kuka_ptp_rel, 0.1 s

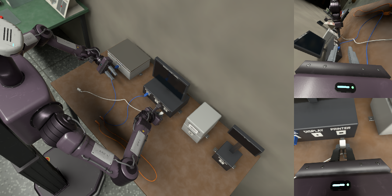R joints 30 55 -60 91 -12 -36 -101, 602 -286 852, 71 0 -71, 0 -100 0, 17. L joints 64 35 -118 56 34 63 -157, 546 81 920, -2 -99 -16, -56 15 -82, 30. Torso joints 805. Base. Camera 37 -641 2069, 41 34 -85, 73 -68 8

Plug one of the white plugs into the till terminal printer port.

R: PTP_REL {A1 -0.01, A2 -0.01, A3 -0.02, A4 -0.04, A5 0.05, A6 0.04, A7 -0.03}
R: GRIP(0.0)
L: PTP_REL {A1 0.10, A2 0.09, A3 -0.08, A4 0.17, A5 0.01, A6 -0.06, A7 0.01}
